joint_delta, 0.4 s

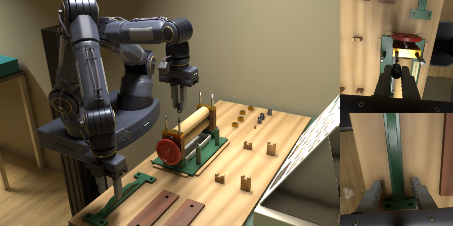R joints -16 30 -54 111 12 39 49, 376 -385 67, 0 1 -100, 100 0 0, 49. L joints -75 76 -87 62 56 98 100, 452 -122 248, -1 0 -100, -100 0 1, 15. Torso joints 552. Base. Camera 995 -989 691, -50 76 -42, 84 54 -5

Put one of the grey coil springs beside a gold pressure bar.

L497505506509504489500485 B500500500
